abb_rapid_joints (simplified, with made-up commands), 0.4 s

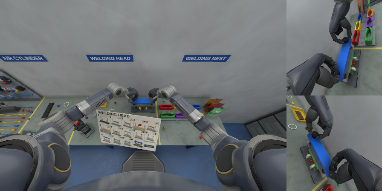R joints 38 37 -76 84 32 -57 7, 531 -77 173, -1 0 -100, 86 51 -1, 21, tips 15 30 124, 23 66 125, 6 65 125, -10 40 60, -21 40 54. L joints 41 52 -90 80 54 -47 -4, 531 78 174, 0 1 -100, -71 71 1, 19, tips 17 -30 124, 24 -63 124, 6 -65 125, -10 -40 60, -21 -40 54. Torso joints 771. Base. Head 0 54. Camera 107 0 822, 58 0 -81, 0 -100 0
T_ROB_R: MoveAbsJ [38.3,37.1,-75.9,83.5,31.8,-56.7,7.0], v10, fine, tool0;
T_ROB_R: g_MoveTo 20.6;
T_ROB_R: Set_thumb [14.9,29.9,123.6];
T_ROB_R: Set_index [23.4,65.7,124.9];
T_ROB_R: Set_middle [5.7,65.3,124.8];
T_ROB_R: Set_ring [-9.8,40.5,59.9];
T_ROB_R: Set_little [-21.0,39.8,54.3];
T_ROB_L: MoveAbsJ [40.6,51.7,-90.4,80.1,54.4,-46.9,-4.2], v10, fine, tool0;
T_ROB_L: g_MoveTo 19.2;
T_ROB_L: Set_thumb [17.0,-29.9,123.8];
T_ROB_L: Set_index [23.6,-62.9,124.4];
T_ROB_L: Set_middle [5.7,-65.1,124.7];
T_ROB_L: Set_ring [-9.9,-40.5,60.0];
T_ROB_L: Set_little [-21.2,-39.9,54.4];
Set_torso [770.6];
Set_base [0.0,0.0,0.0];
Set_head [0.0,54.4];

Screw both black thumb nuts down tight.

T_ROB_R: MoveAbsJ [23.9,30.8,-66.6,84.4,-0.7,-73.3,52.8], v150, fine, tool0;
T_ROB_R: g_MoveTo 5.3;
T_ROB_R: Set_thumb [16.3,42.3,120.8];
T_ROB_R: Set_index [22.4,58.4,123.1];
T_ROB_R: Set_middle [5.7,58.0,122.1];
T_ROB_R: Set_ring [-9.9,41.0,58.2];
T_ROB_R: Set_little [-21.2,40.9,52.0];
T_ROB_L: MoveAbsJ [31.5,57.4,-83.9,60.8,91.9,-59.5,-64.9], v200, fine, tool0;
T_ROB_L: g_MoveTo 4.7;
T_ROB_L: Set_thumb [14.9,-42.5,119.8];
T_ROB_L: Set_index [22.6,-57.9,123.1];
T_ROB_L: Set_middle [5.5,-58.5,122.3];
T_ROB_L: Set_ring [-10.3,-41.0,57.4];
T_ROB_L: Set_little [-21.0,-40.6,52.7];
Set_base [0.0,-0.2,0.0];
